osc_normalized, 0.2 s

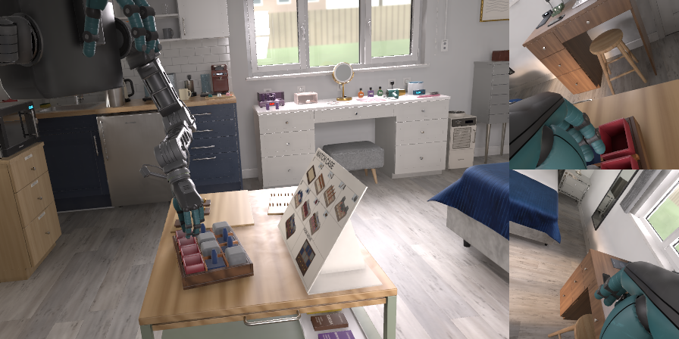R 598 -448 606, 0 0 -100, 100 0 0, 96, tips 15 -12 123, 21 106 124, 4 106 125, -13 107 122. L 394 -59 123, -5 3 -100, -86 51 5, 22, tips 15 -28 124, 24 -65 125, 7 -66 125, -10 -40 66. Base. Camera 1032 -936 590, -42 87 -28, 91 41 -7

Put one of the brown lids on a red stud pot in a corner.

[0.000, 0.000, 0.000, 0.000, 0.000, 0.000, -1.00, 0.000, 0.000, 0.000, 0.000, 0.000, 0.000, 0.000, 0.000, 0.000, 0.000, 0.000, 0.000, -0.181, 0.223, -0.009, -0.002, -0.001, 0.202, 0.53, 0.000, 0.000, 0.000, 0.000, 0.000, 0.000, 0.000, 0.000, 0.000, 0.000, 0.000, 0.000, 0.000, 0.000, 0.000]
